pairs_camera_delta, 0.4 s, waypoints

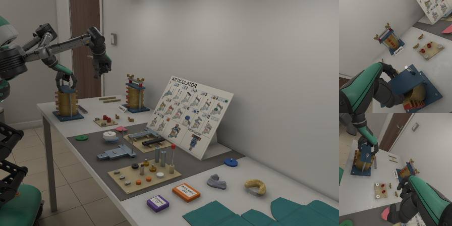R -329 -160 1242, -7 95 32, -2 -32 95, 26, tips 17 18 107, 16 76 107, 6 44 74, -10 40 66, -22 39 59. L -561 -137 1453, -8 94 34, -81 14 -57, 50, tips 15 -13 124, 24 -78 125, 6 -78 125, -10 -43 56, -22 -41 51. Base. Camera 513, 6 -95 -31

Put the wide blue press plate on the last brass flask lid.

R: position x=+0 y=+0 z=+0 grip=+1 thumb thumb_x=+0 thumb_y=+1 thumb_z=+0 index index_x=+0 index_y=+0 index_z=+0 middle middle_x=+0 middle_y=+0 middle_z=+0 little little_x=+0 little_y=+0 little_z=-1 | L: position x=+0 y=+6 z=+2 rotation rx=-0.1 ry=+0.0 rz=-0.1 grip=-15 thumb thumb_x=+1 thumb_y=-25 thumb_z=-5 index index_x=-1 index_y=+12 index_z=-2 middle middle_x=+0 middle_y=+11 middle_z=-3 ring ring_x=+0 ring_y=+1 ring_z=+0 little little_x=+0 little_y=+0 little_z=+0 | base forward=+0 left=+0 turn_left=+0.0
